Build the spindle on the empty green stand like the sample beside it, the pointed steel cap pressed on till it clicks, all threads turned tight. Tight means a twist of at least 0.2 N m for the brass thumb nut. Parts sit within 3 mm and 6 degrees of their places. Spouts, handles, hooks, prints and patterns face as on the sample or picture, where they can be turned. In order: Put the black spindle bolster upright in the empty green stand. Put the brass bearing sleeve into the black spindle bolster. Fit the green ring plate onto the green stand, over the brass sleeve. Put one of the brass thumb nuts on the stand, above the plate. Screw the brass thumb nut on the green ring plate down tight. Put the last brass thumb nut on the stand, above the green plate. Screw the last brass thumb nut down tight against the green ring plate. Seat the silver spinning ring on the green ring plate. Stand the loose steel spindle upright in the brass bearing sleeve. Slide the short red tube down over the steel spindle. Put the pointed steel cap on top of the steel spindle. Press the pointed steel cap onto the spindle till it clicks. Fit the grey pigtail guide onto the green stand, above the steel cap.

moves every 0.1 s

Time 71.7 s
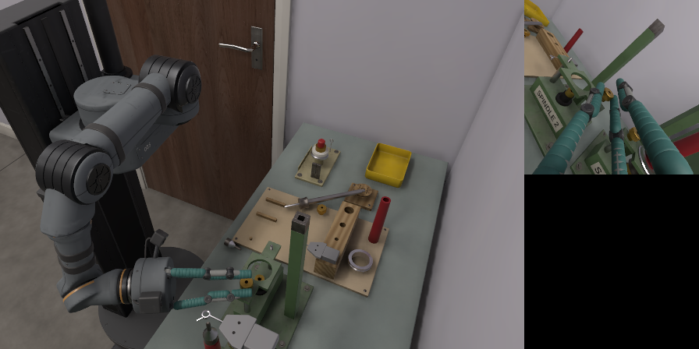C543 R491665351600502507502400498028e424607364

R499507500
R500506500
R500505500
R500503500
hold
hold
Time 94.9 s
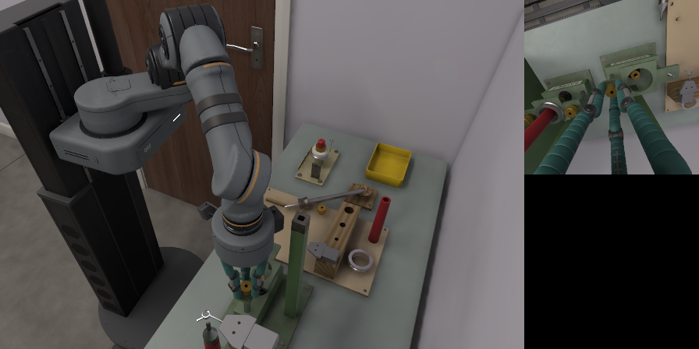C543 R491670350499600500505500600023e471566397

R501499500500554499500
R501499500500555499500
R501499500500554499500
R501499500500554499500
R501499499500554499500
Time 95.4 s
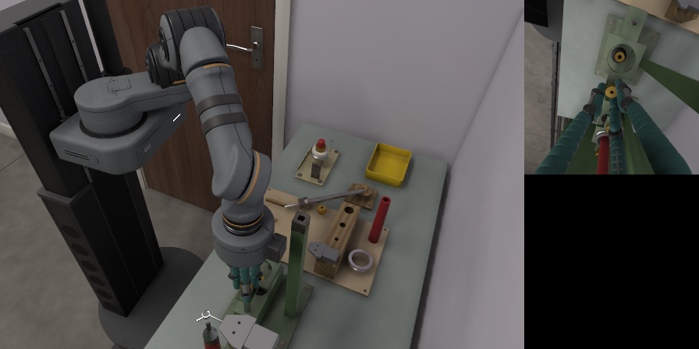C543 R491670350499600501588500547023e471567398

R501499499499551499500
R501499499499539499500
R501499499499525499510
R501499499499510499508
R501499500500496500500
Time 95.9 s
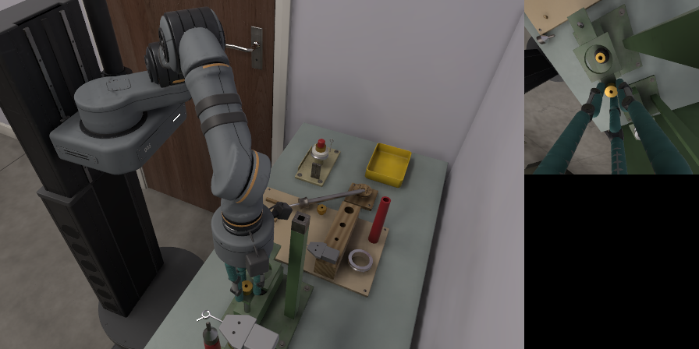C543 R491670350500600500599500487030e470568398

R500500501500474500500
R500501500500455500500
R500500500500447500500
R500500500500446500500
R500500500500447500500
